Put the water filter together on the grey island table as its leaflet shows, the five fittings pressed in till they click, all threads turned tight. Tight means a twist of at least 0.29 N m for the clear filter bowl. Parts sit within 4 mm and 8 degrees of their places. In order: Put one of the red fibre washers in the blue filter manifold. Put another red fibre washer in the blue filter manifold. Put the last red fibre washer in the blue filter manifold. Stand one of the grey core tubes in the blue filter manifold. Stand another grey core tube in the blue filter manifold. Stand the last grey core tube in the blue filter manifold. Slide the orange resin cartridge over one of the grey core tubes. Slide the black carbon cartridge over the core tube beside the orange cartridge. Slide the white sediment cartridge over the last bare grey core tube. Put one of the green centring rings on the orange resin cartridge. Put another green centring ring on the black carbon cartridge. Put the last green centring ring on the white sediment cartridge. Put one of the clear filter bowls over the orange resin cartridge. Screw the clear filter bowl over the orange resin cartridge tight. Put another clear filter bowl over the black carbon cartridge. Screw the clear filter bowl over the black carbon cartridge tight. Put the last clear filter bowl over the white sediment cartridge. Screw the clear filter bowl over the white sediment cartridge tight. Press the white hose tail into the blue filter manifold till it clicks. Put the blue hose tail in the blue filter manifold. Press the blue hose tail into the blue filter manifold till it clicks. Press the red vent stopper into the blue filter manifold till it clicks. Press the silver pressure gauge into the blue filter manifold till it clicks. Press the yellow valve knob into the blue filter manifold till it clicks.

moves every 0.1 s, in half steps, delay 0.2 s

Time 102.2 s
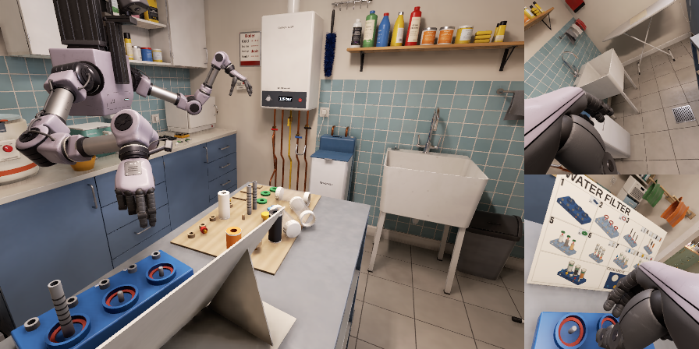C519 R436576393500600498540498408024t515527625i522566625m505566626r489540566l473538559e347547438 L467518670500600500400500499096t515512623i526395624m505394625r484394622l460398603e398535658

R555502596503478499500
R554500593502478501500
R554500593500480500500
R555500596500480500500
R553502595502480501500
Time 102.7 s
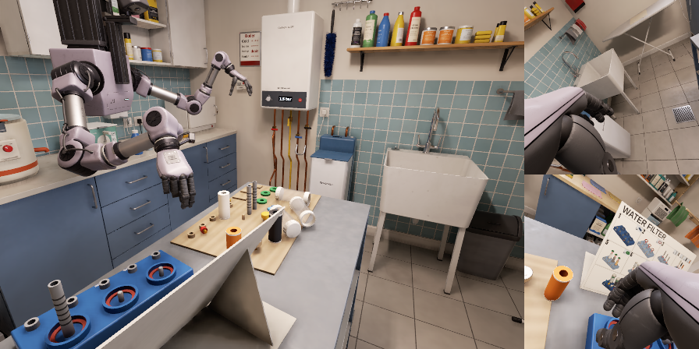C519 R450576418500600498557498418024t515527625i522566625m505566626r489540566l473538559e361560454 L467518670500600500400500499096t515512623i526395624m505394625r484394622l460398603e398535658

R555502596502478501500
R553500591500480500500
R554500593500480500500
R554500593500480500500
R553502595502480501500
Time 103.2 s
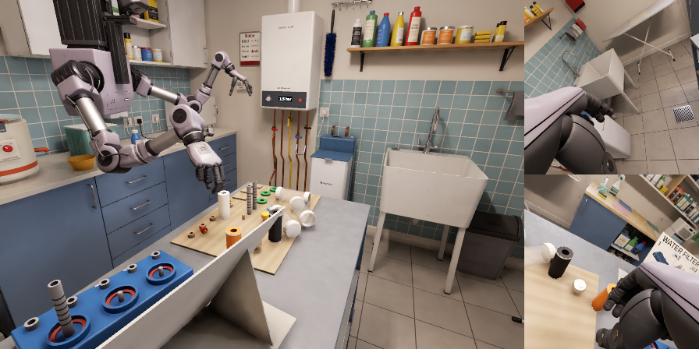C519 R464576443500600499571499430024t515527625i522566625m505566626r489540566l473538559e375565476 L467518670500600500400500499096t515512623i526395624m505394625r484394622l460398603e398535658

R553502595502480501500
R554504593501478498500
R551512590501480498500
R548522586500482500500
R542530577500484500500
